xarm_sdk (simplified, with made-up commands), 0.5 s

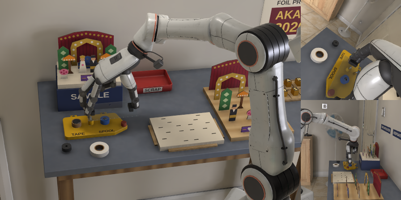R 611 -69 86, 1 0 -100, 71 70 1, 134, tips 21 -11 176, 34 144 178, 9 144 178, -14 58 82, -30 58 74. Camera -136 987 1025, 41 -71 -58, -85 -52 4
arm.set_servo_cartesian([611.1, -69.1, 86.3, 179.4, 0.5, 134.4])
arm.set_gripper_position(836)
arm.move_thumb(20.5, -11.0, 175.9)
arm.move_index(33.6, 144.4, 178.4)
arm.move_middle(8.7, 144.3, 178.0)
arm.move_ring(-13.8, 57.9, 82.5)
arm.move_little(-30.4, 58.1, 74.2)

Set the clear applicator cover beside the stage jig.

arm.set_servo_cartesian([537.6, -159.5, 84.8, 179.9, 0.1, 134.5])
arm.set_gripper_position(742)
arm.move_thumb(21.3, 10.6, 178.9)
arm.move_index(32.6, 136.4, 180.4)
arm.move_middle(8.9, 133.6, 178.1)
arm.move_ring(-14.8, 60.3, 79.1)
arm.move_little(-30.7, 59.7, 72.1)
